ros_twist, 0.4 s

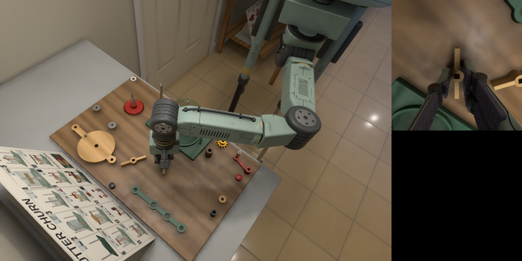R 729 -281 40, 0 0 -100, 42 -91 0, 19. Base. Camera 1068 -128 807, -54 -11 -84, -36 93 11

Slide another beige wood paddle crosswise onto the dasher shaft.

twist: {linear: {x: -0.001, y: 0.000, z: 0.012}, angular: {x: 0.00, y: 0.00, z: 0.00}}
gripper: {position: 0.010}
cmd_vel: {linear: {x: 0.000, y: 0.000}, angular: {z: 0.000}}
